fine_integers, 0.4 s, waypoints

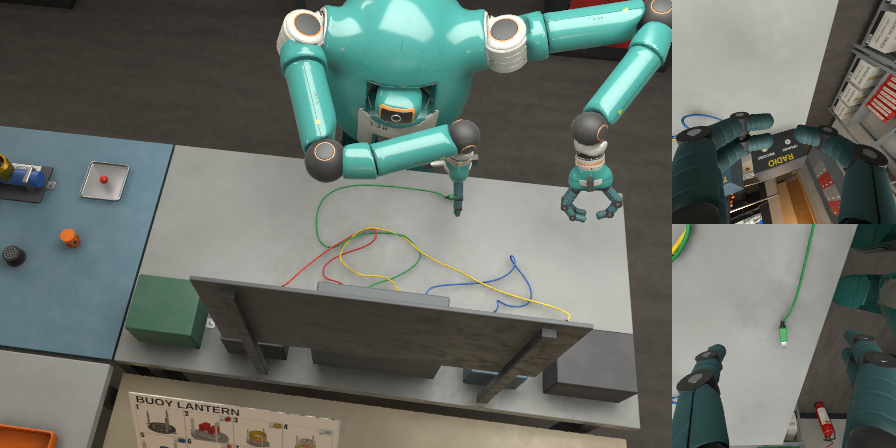R 278 142 85, -8 6 -99, -99 -13 7, 126, tips 0 -75 145, 12 74 147, -12 74 147. L 392 449 141, 48 25 -84, 13 93 34, 20, tips 0 19 130, 12 -18 131, -12 -18 131. Base. Camera 1082 -109 1469, -44 -2 -90, -4 100 -1
27830,14151,8501,23505,-20701,-1566,12610,0,-7509,14538,1151,7358,14659,-1151,7380,14665,39221,44871,14078,2840,26230,4251,2025,0,1911,12960,1152,-1811,13081,-1152,-1837,13095,0,0,0

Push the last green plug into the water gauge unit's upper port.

27883,14004,6062,23501,-20697,-1571,9822,0,-5838,14576,1152,5409,14699,-1152,5437,14706,39250,44865,14033,2842,26233,4251,2064,0,1988,12933,1151,-1879,13079,-1152,-1912,13084,-54,5,1
